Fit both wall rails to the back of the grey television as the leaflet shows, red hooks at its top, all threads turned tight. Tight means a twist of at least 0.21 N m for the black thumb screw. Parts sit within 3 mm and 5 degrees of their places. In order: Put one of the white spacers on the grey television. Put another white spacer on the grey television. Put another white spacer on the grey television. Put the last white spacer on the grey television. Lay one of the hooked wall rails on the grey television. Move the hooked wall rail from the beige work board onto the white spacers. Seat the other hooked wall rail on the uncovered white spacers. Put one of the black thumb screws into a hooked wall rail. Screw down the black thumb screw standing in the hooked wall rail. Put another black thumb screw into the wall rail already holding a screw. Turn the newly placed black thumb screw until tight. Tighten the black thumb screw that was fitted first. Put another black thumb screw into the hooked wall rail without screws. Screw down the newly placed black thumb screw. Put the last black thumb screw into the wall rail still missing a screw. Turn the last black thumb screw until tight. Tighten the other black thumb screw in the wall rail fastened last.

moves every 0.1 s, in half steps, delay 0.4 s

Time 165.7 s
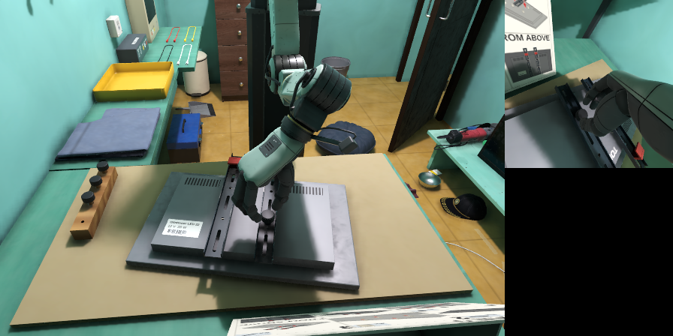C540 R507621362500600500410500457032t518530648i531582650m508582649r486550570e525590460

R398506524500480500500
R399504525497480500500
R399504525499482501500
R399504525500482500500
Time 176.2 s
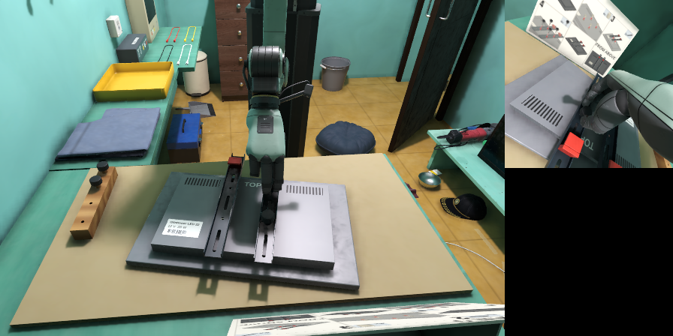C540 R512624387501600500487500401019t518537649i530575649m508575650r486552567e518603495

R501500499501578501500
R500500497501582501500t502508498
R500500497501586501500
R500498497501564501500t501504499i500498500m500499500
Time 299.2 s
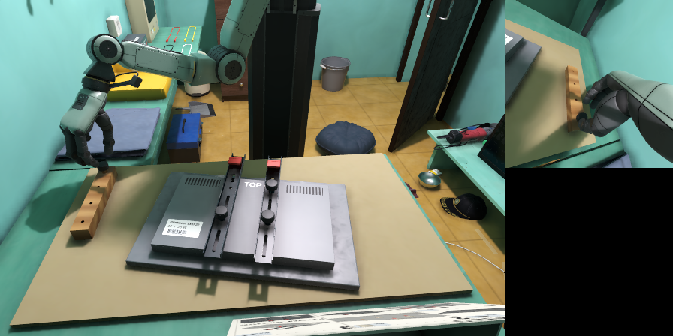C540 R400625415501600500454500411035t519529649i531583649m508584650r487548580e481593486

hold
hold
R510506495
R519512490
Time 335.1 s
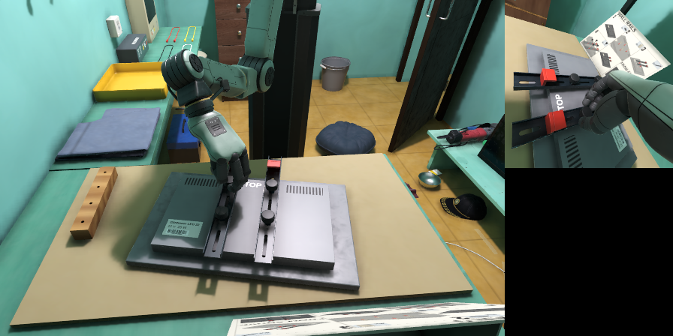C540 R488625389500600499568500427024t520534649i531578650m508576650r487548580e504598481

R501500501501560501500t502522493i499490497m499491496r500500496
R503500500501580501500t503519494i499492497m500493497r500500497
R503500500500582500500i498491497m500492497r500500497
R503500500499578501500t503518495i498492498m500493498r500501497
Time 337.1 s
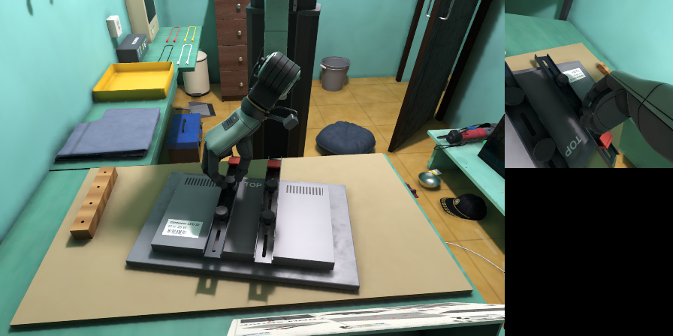C540 R488625390500600500402500478018t519537648i531575649m508574649r486551568e519600483

Rt504513496
R500500497500496500500t502507498i499496499m500497499
R500498497500488500500t499500500i499500500m500500501
R500500497500468500500t500499500i500501500m500501500
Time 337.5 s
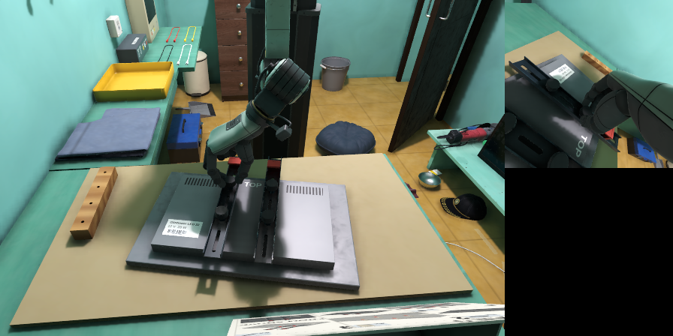C540 R488625390500600500400500500018t519537648i531575649m508574649r486551568e520598475

R500500497500438500500
R500500500500420500500t500499500i500501500m500501499
R500500503500420500500i500502500
R500500503499424499500t500497500i500503500m500503500
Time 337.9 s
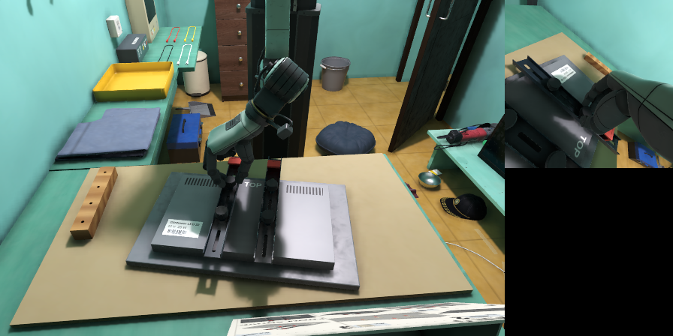C540 R488625390500600500400500493020t519536648i530576650m507575650r486551568e520598476

R500500500499428499500t500498500i500502500m500503500
R500500500497432500500
R499500501497432500500t500499500i500501500m500502500r500498505
R499500501499434499500r500497508
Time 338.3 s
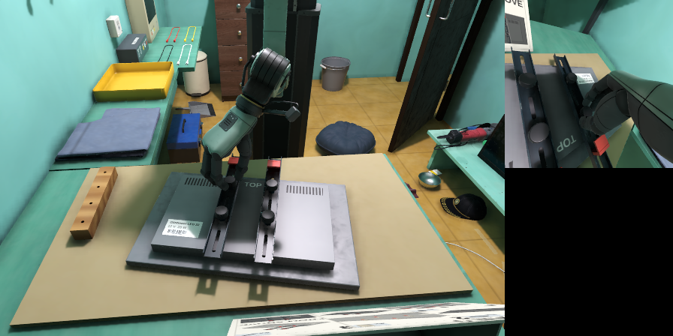C540 R488625390500600501420501440023t519535648i531577649m507576649r486551568e518601488

R497500500500434500500r500497508
R497500500500434500500t501499500i500501500r500499506
R500500500501434499500r500500504
R500500500501430499500
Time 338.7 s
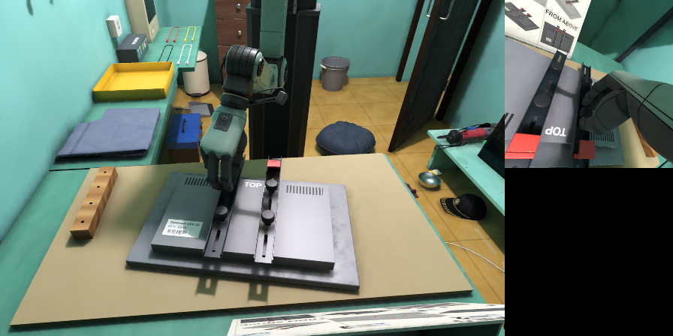C540 R488625390500600500462500407028t519533648i531579649m508580649r487550571e516603495

R497500500500428497500
R497500500500424497500t500502500i500499500m501499500r500500501
R499502499500420500500t500504500i500497500m501496500
R499500499500418500500t500504500i500497500
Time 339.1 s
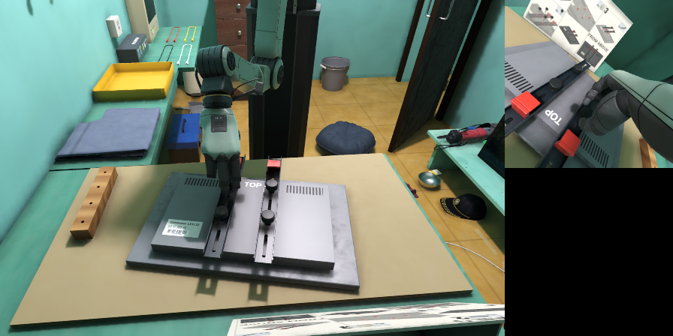C540 R488625390499600500513500401030t519532648i531580649m508580649r487548579e512602492

R500500500503440500500t500504500i500496500m500496500
R500500500503470500500t500499500i500496500
R501500501501500499500t500502499i500501500m499500500
R501500501501526499500t501513496i499497498m499496498r500501498
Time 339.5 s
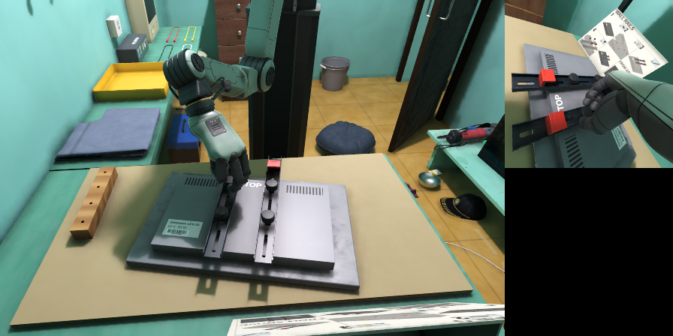C540 R488625390500600499566499425025t520534648i531579650m508578649r487548580e504598481

R501500501501554501500t502524493i498492497m499491496r500500496
R503500500501576501500t503529490i498488496m500488495
R503500500500582500500t504529489i498487496m500488495r500500496
R503500500499580501500r500500497
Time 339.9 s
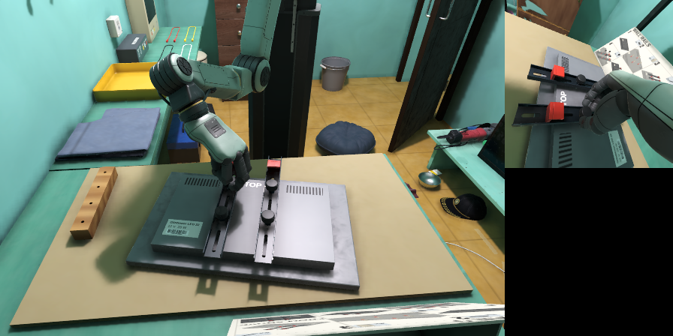C540 R487625390500600500577500436022t520535648i531576649m508575649r487548580e500596475

R503500500499576501500t504527490r500500497
R503500497500572500500t504525492i499489497m500489496r500501497
R503500497500570500500t504523492i499490497m500490496r500501497
R503500497499568501500t503521493i499491498m500491497r500501497
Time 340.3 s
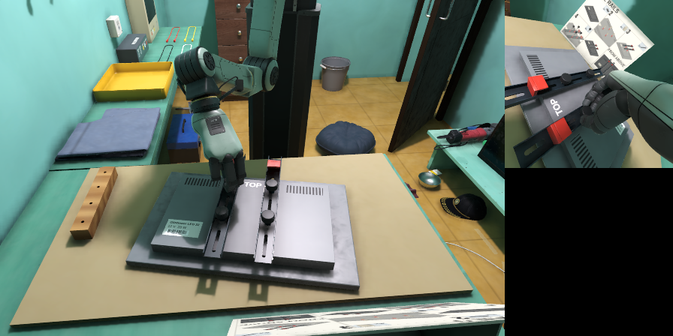C540 R487625390500600501532500405017t519538648i530575649m508574648r487548575e508600486

R503500497499568501500t503519494i498493498m499492497r500501497
R503500497500568500500t503517495i499494498m499493497
R503500497500568500500t504515495i499494498m500494497r500501498
R501500499501570501500t504514496i499495498m500494498r500502499
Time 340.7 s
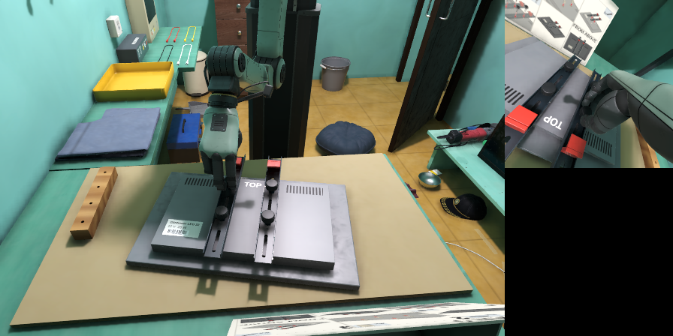C540 R488625390500600500478500402017t519538648i531574649m508574649r487549571e514602494

R501500499501572501500
R501500496500574500500t503517495i499493498m500493497
R501500496500578500500t503519494i499492498m500492497
R501500496501584501500
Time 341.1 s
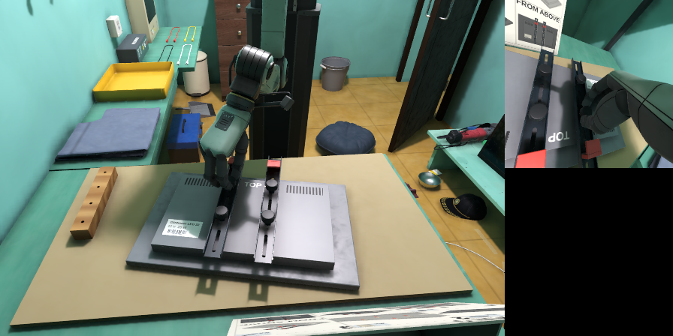C540 R488625390501600500433500426018t519538648i531575649m508574649r486551568e517602494

R501500496501570501500t502511497i499495499m500495498
R500500497501530501500t500502500i500499500m500499500
R500500497500486500500t501499500i500501500m500501500
R500500500501446499500
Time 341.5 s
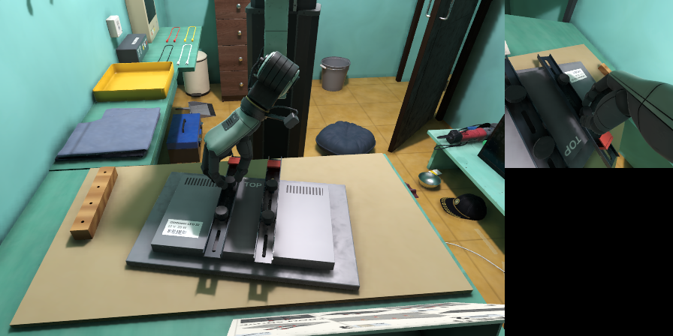C540 R488625390501600499403500475018t519538648i531575649m508574649r486552567e519600484

R500500500500422500500t501500500i500501500m500501500
R500500500500420500500t500499500i500502500m500501500
R500500500500422500500t499498500i500503500m500502500
R499500501497426500500i500502500
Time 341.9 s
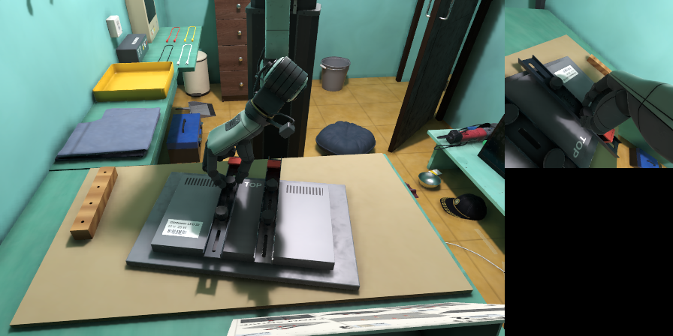C540 R488625390500600500401500485021t519536648i531576649m508576649r486552567e520598477

R499500501497430500500i500500499
R499500501499432499500t500499500i499500500m500502500r500498505
R499500501499434499500t501498500i500501500r500499506
R499500499499434499500i500502501m500502500r500499506
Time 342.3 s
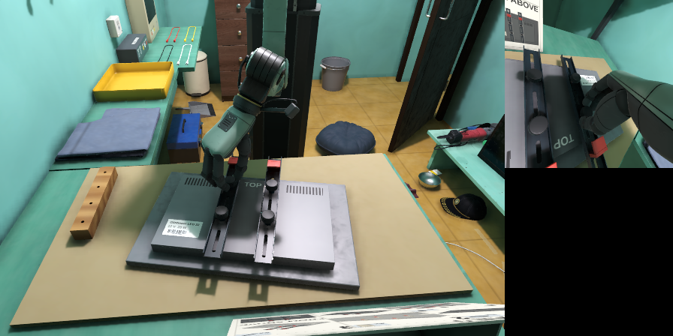C540 R488625390500600501428501431025t519534648i531578649m508578649r486552567e518602490

R500500500500434500500r500499506
R499500501500434500500r500498505
R497500500501432499500r500498504
R499500499501428499500
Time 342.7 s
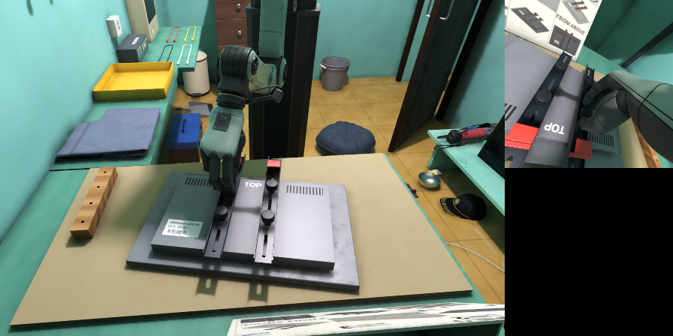C540 R488625390500600500472500404028t519533648i531579649m508580649r486551573e516603495

R499500499501426499500t500501500i500499500m500499500r500500502
R499500499501420499500t500504500i500496500m500496500r500500501
R497500500501416499500i500496500
R499500501501434499500i500496500m500496500
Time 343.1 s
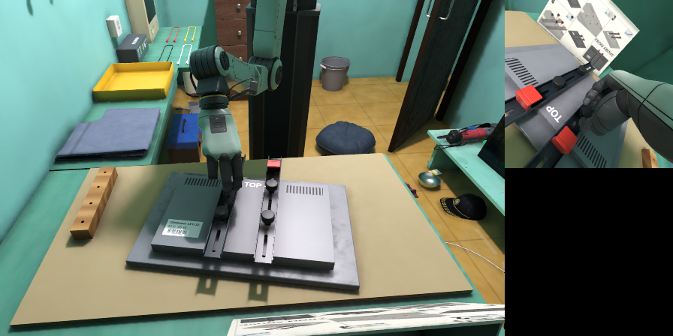C540 R488625390499600500524500403029t519532648i531580650m508580649r487548579e511602490

R500500500501464499500t500503500i500499500m500499500
R501500499501496499500t501515496i499494498m500495498r500500497
R501500501500522500500t503527491i498488496m500490495r500500496
R501500501501548501500t503528489i498488495m500489495
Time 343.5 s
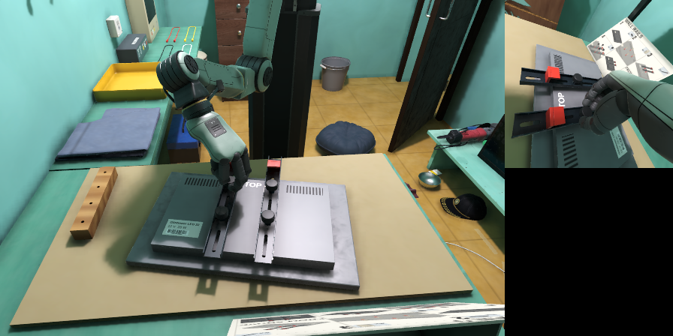C540 R487625390500600499574500433023t520535648i531577650m508577649r487548580e502597478

R503500500501572501500t504527491i498486496m500489496r500500496
R503498500500584500500t504525491i498487496m499490496
R503498500500582500500t504524492i498488497r500500497
R503500500500576500500t504521493i498490497m500492497r500501497
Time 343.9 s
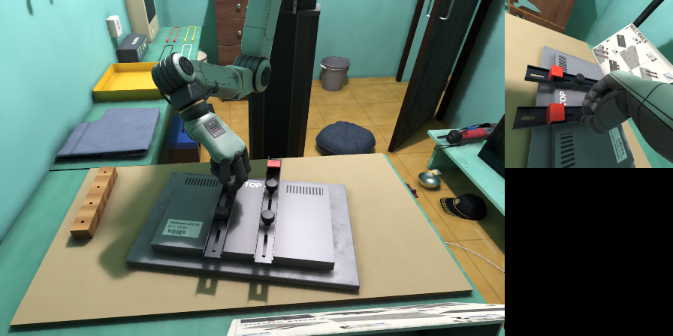C540 R487625390500600500572500431017t519538648i531575649m508574648r487548577e501596476

R503500500499574501500t504518494i499491497m500493497r500501497
R503500500499572501500t504516495i499492497m500494498r500501497
R504500498500568500500t503515496i499493498m500495499r500501497
R504500498500568500500t503514496i499494498
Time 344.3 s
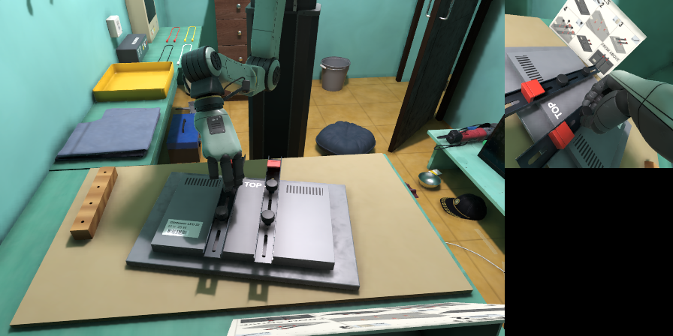C540 R487625390501600501521500402017t518538648i531574650m507573648r487548573e509601488

R504500498501568501500t504514496m500496498r500502498
R503500497501568501500t504513496m500496498
R503500497499570501500
R503500497499572501500t504515496m500495498
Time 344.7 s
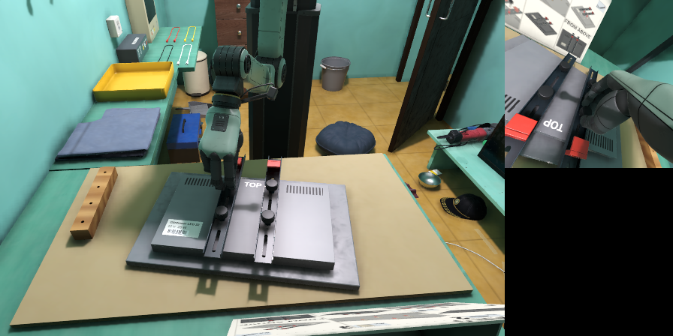C540 R488625390501600500469500405018t518537648i531574649m508574649r487550569e515603495

R503500497500574500500t505517495i498492498m500494498
R503500497500578500500t505518495m500493498
R501500496501584501500
R501500496501578501500t505517495
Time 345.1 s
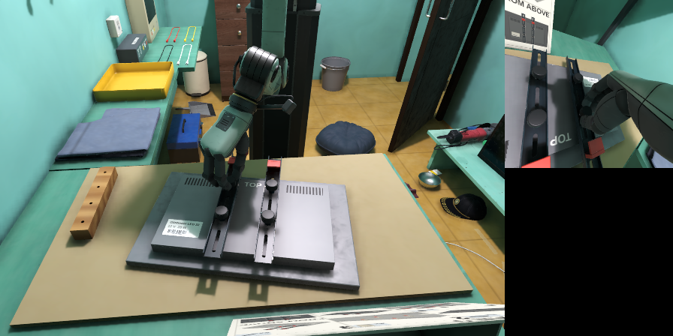C540 R488625390500600500425500433018t518537648i531575649m508574649r487552567e517602493

R501498496501548501500t505516495
Rt504515496m500494498
Rt504514496i499492498
Rm500495498
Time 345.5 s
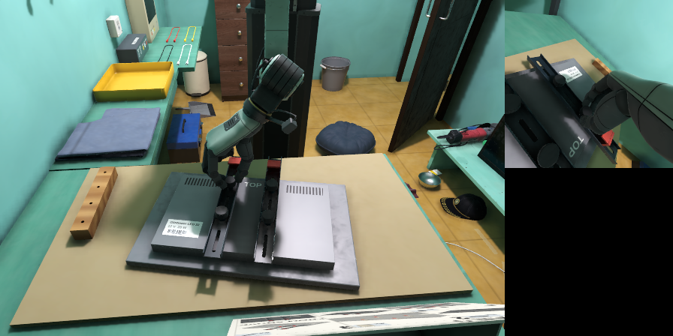C540 R488625390500600500401500487018t519537648i531575650m508574649r487552567e519599480

Rt503510498i499495499m500496499
R500500497499492499500t501503499i499498499m500499499
R500500497499478499500t500499500i499500500m500501500
R501500499500450500500i500501500
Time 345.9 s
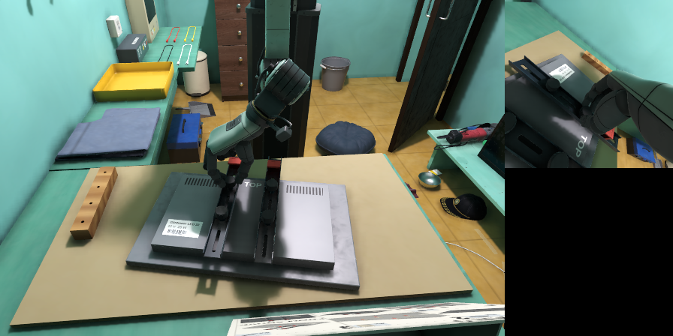C540 R488625390500600500400500500018t519537648i531575650m508574649r487552567e520598475

R500500500500426500500m500501500
R499500501497420500500t500499500i500501500
R499500501497422500500t500497500i500503500m500503500
R500500500499426499500t500497500
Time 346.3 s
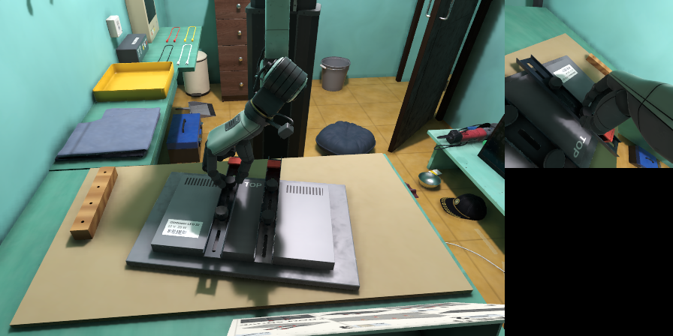C540 R488625390500600500401501487021t519536648i530576650m508575649r487552567e519598477

R500500500499430499500
R499500501497432500500i500501500m500502500r500498505
R499500501497434500500i500501500r500499506
R499500501500434500500r500499506
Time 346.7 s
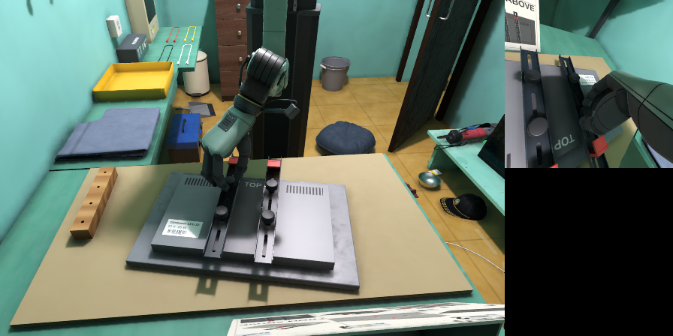C540 R488625390500600501426501433025t519534648i530578650m508578649r487552567e518602490

R497500500500434500500r500499506
R499500499500434500500r500499506
R499500501501432499500r500499505
R497500500501428499500
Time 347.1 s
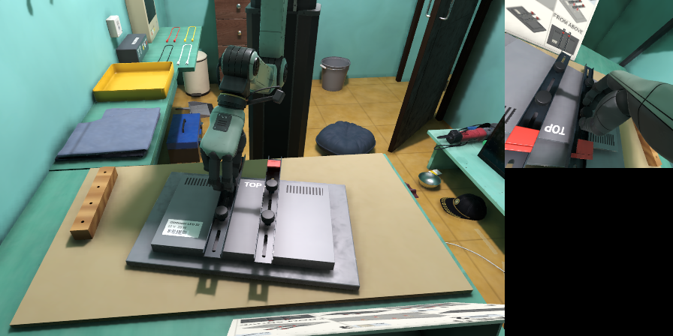C540 R488625390500600500469500405029t519532648i530580650m508580649r487550572e516603495

R497500500501426499500i500498500
R499500499501422499500t500504501i500495500m500496501
R500500500501416499500i500495500
R500500500501430499500t500505500i500496500m500495500
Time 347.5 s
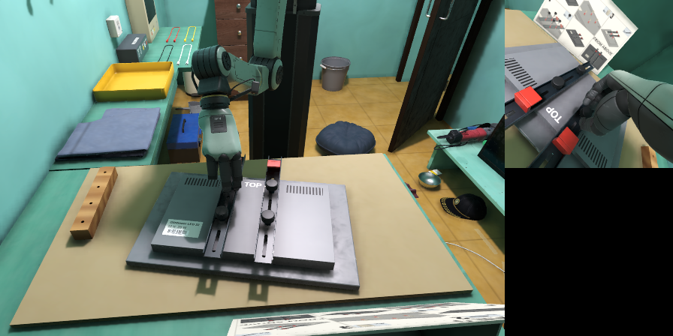C540 R488625390500600500521500402029t519532648i530580650m508580649r487549579e512602491

R499500499501458499500t501503499i500499499m500500499
R500500500501488499500t501508497i500497498m500498498r500500497
R501500501500516500500t501512496i499495498m500497498r500500496
R501500501501544501500t501516495i499493498m500495498
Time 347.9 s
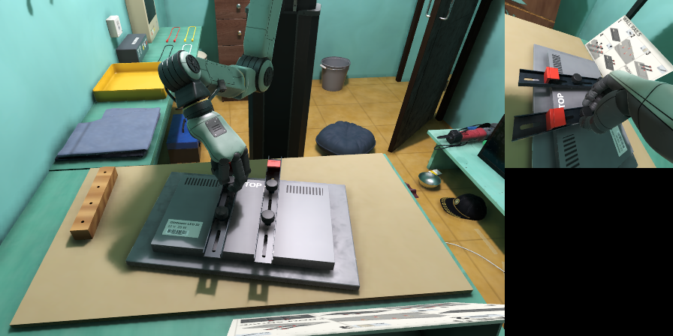C540 R488625390500600499573500431023t519534649i530576650m508577650r487549580e503597479

R503500500501568501500t502522493i498489497m500492497r500500497
R503500500500582500500t503523492m500491496r500500497
R503498500500582500500t504524492i498488497r500500497
R501498499500578500500t504523493r500501497
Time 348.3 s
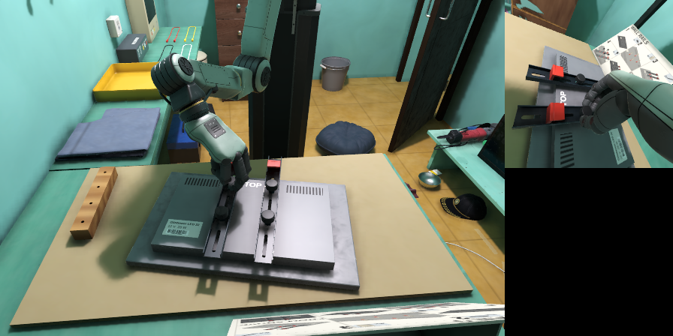C540 R487625390500600500574500432019t519537648i531575649m508575648r487549577e501596476

R501500499499574501500t505522493i499490497m499492497r500501497
R501500501499572501500t505520494i499492497r500501497
R500500500499570501500t504517495i499493498m500494498r500501497
R501500499501568501500t504514496m500495498r500501497
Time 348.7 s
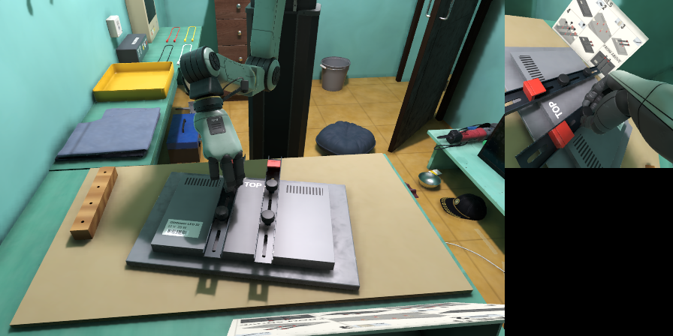C540 R488625390501600501524500403018t518537648i530574649m508574648r487549573e509601488

R501500499501568501500i499493498r500501498
R501500499501568501500t504513497
R501500499500568500500t504512497i498494498m500496499
R501500499499572501500
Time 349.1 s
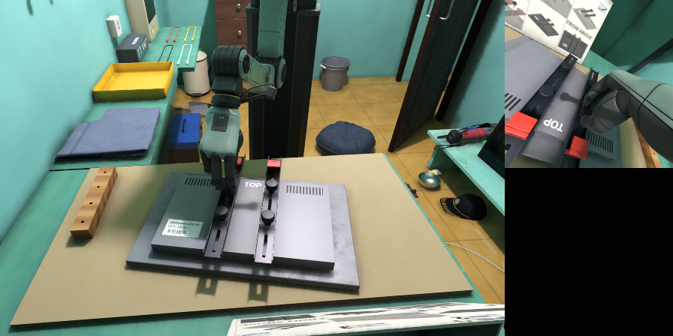C540 R488625390501600500471500404018t518537648i531574650m508574648r487550569e515603495

R501500499501574501500t504512497
R501500499501576501500t504511497
R501500499501582501500
R501500499501582501500
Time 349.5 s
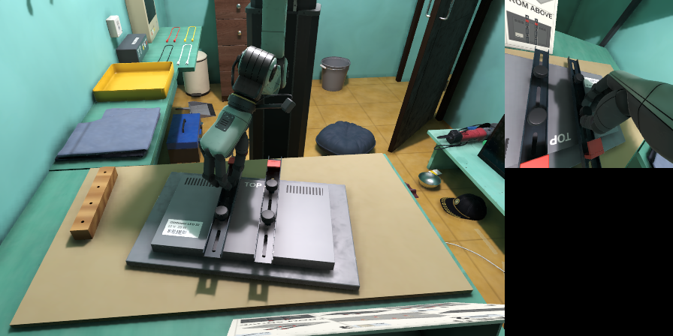C540 R488625390501600500427500431018t518537648i531574650m508574649r487551567e517602493

R501498499501556501500
hold
hold
R500500500500502500500t504512497m500495498
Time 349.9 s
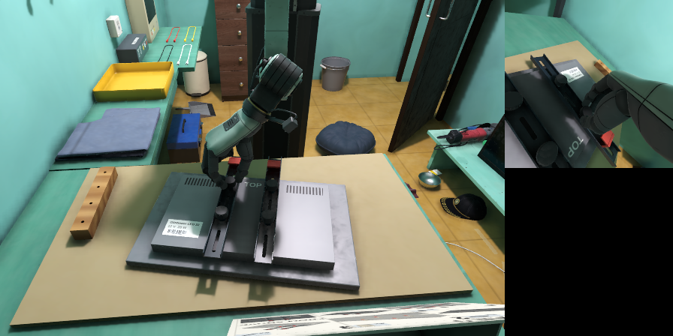C540 R488625390500600499401500483018t519537648i530574650m508574649r487551567e519600482

R500500500
hold
R500500500500500500500t504510498i499495499
R500500500500494500500t501504499i500498499m500498499
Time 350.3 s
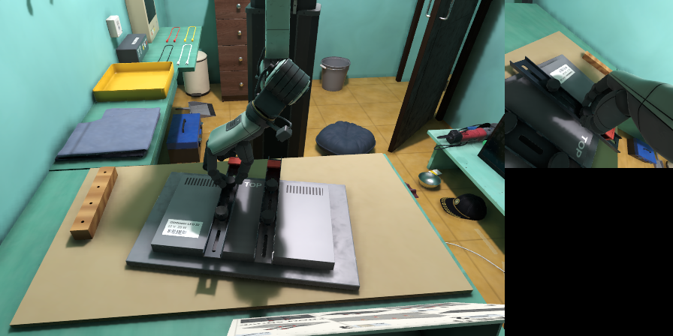C540 R488625390500600500400500500018t519537648i530574650m508575649r487551567e520598475

R500500500500488500500t500499500i500501500m500501500
R500500500500486500500
R500500500500484500500t500499500i500501500m500501500
R500500500500478500500i500501500m500501500
R500500500500470500500t500497500i500503500m500503500
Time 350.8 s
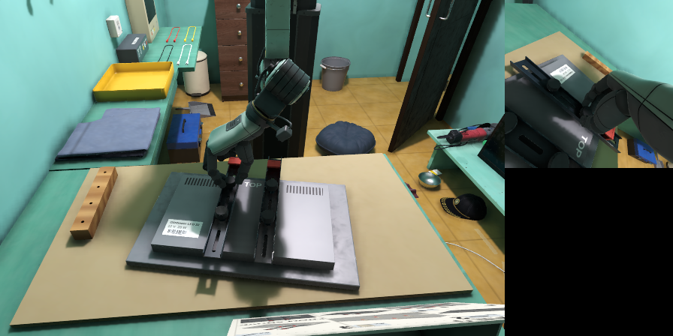C540 R488625390500600500400500498019t519537648i531575650m508575649r487551567e520598475

R500500500500462500500t500496500i500503500m500504500
R500500500499454499500i500503500m500503500r500499501
R499500501499446499500i500502500r500498506
R500500503500440500500t501500500r500497508
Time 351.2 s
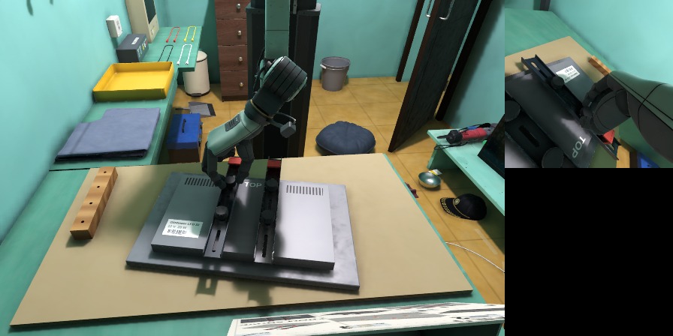C540 R488625389500600500401500485022t519535648i531576650m508577649r487551567e519599479

R499500501500436500500t501500500i500501500m500501500r500498507
R499500501499436499500t501501500i500499500m500500501r500500507
R500500500499442499500t500505500i500496500m500496500
R500500500497452500500t500504500m500496500
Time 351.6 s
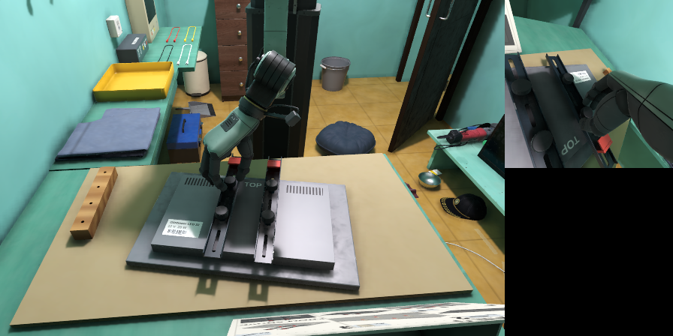C540 R488625389500600500413500451029t518531648i531580650m508580649r487550570e518601487

R499500501497474500500t500504500i500496500m500495500
R499500501500494500500t500504500i500496500m500496500
R500500500500502500500t500499500i500496500m500496500
R501500499500508500500t500504499i500498499m500498499
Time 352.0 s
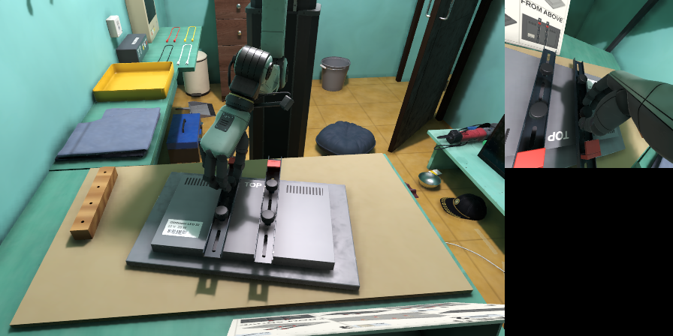C540 R488625390500600501445501417027t519533648i531579650m508580650r487549579e517602494

R500500500500530500500t502518494i499493497m500492496r500500497
R500500500500554500500t504531488i498487495m499487493r500500496
R501500499500566500500t505535486i497485495m499485493
R501498499500570500500i497485495m499484493r500500497
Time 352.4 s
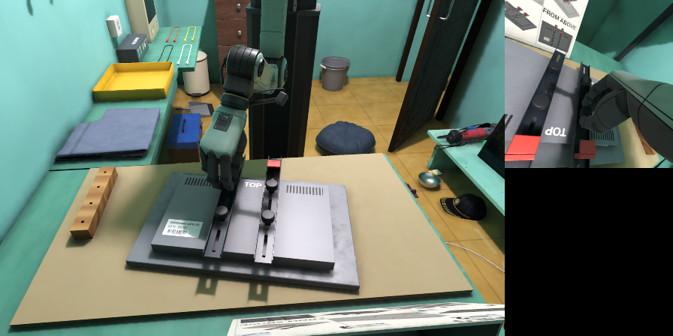C540 R488625390500600500454500411021t519535649i531575650m508575650r487549580e517603495

R499498499500570500500t507533487r500500497
R499498499503570500500r500500497
R500498500503572500500t509533487r500501497
R500498500500570500500t510533487r500501497
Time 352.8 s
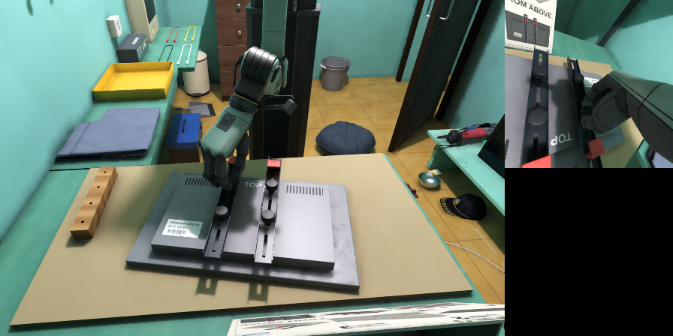C540 R488625390500600500427500432016t517538648i531573649m507574649r487549576e518602492

R499498501500546500500
R499498501501518499500t512533487i497486495r500501497
hold
Rt514533487m500482492r500501498
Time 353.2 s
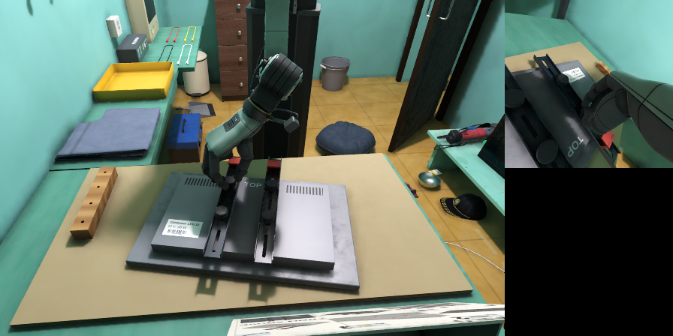C540 R488625389500600500402500480016t515539647i531572649m507575649r487549573e519599480

Rt512528490i497488496m500485494
R499498501500498500500t505512497i498495499m500494498
R499498501500492500500t499500500i499500500m499500500r500500501
R499500501500490500500t499500500i500501500m500501500
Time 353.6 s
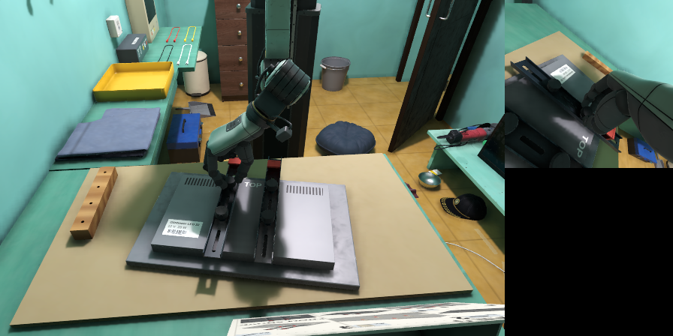C540 R488625389500600500400500500015t513539647i532572649m507575649r487551569e520598475

R500500503500490500500t500500499m500501500
R501500501501484499500t500500499i500501499m500501499
R500500500501478499500t500499500i500502500m500503500
R500500500500474500500t502494500i500505499m500506500r500499502
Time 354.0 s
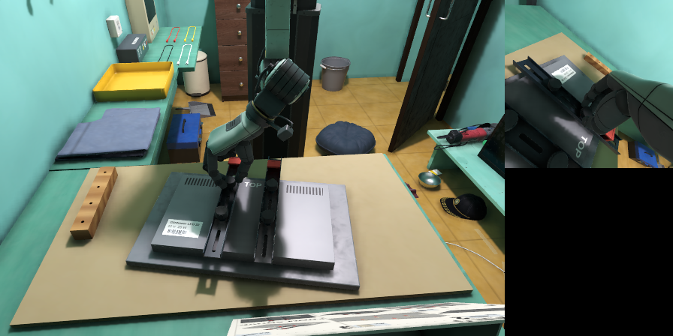C540 R488625389500600500400500496018t513537648i532573650m507575650r487551569e520598476

R500500500499468501500t505494500i499506500r500498506
R500500500499462499500t505496501m501502501r500499507
R500500503499456499500t503499501i499502501m501500500r500499506
R500500500500454500500t502501501r500499504
